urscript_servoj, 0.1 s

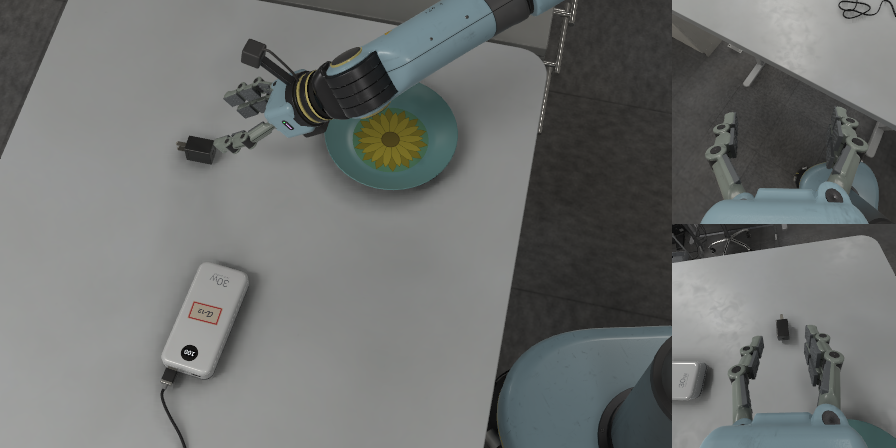R joints -7 31 84 -13 -47 -112, 437 -571 90, 52 -54 -66, -75 -66 -5, 54. L joints -6 9 106 18 -58 163, 480 246 144, 65 -16 -74, -28 -96 -4, 104. Torso joints 589. Camera 744 179 1331, -25 -39 -89, -85 53 0
servoj([-0.1212, 0.5337, 1.4677, -0.2213, -0.8216, -1.9464]) # right
rq_move(123) # right
servoj([-0.1118, 0.1497, 1.8550, 0.3092, -1.0097, 2.8521]) # left
rq_move(0) # left
set_torso([0.589])

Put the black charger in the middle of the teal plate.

servoj([-0.0836, 0.5308, 1.4125, -0.2023, -0.7957, -2.0359]) # right
servoj([-0.1121, 0.1506, 1.8549, 0.3106, -1.0091, 2.8521]) # left
